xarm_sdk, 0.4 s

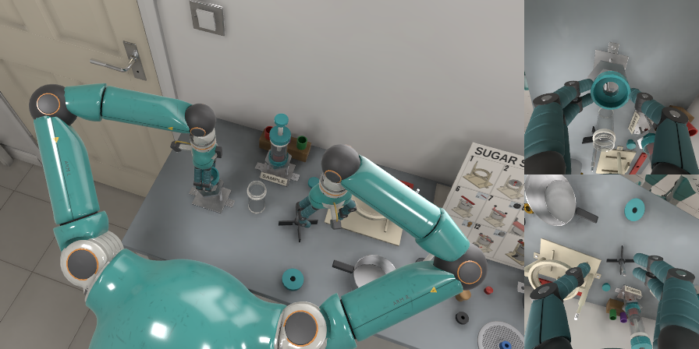R 360 -200 1046, 0 1 -100, -43 90 0, 61, tips 0 -40 145, 12 39 146, -12 39 147. L 418 119 970, 1 1 -100, 99 15 1, 47, tips 0 32 145, 12 -33 146, -12 -32 146. Base. Camera -115 -205 1977, 49 16 -86, 33 -94 1
right.set_servo_cartesian([359.8, -200.2, 1046.5, 179.7, 0.4, -154.3])
right.set_gripper_position(413)
right.move_thumb(0.0, -39.7, 145.5)
right.move_index(11.5, 38.7, 146.4)
right.move_middle(-11.5, 38.8, 146.6)
left.set_servo_cartesian([417.9, 119.4, 970.4, 179.4, -0.4, 98.4])
left.set_gripper_position(318)
left.move_thumb(0.0, 32.1, 145.0)
left.move_index(11.5, -32.9, 146.3)
left.move_middle(-11.5, -31.7, 146.3)
base.move(0.0, 0.0, 0.0)

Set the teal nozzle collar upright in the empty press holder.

right.set_servo_cartesian([359.7, -200.3, 1046.4, 179.7, 0.4, -154.3])
right.move_thumb(0.0, -40.1, 145.4)
right.move_index(11.5, 39.0, 146.4)
right.move_middle(-11.5, 38.7, 146.6)
left.set_servo_cartesian([413.9, 118.6, 956.4, 179.4, -0.4, 98.1])
left.set_gripper_position(218)
left.move_thumb(0.0, 12.5, 139.2)
left.move_index(11.5, -16.1, 142.4)
left.move_middle(-11.5, -16.0, 142.5)
base.move(-0.1, -0.2, 0.0)
